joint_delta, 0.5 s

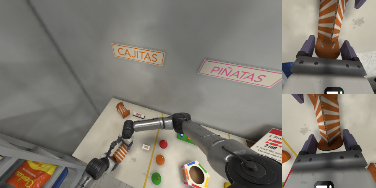R joints 37 30 -69 87 67 -65 -58, 445 -84 73, -10 41 -91, 97 24 0, 75. L joints 39 28 -80 96 48 -55 -9, 418 23 72, 10 -41 -91, -97 -24 0, 76. Torso joints 496. Base. Camera 219 -50 861, 49 -42 -76, -65 -76 0

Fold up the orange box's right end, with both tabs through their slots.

R500500501499501501500497 L508467502482496487509497 B500500500
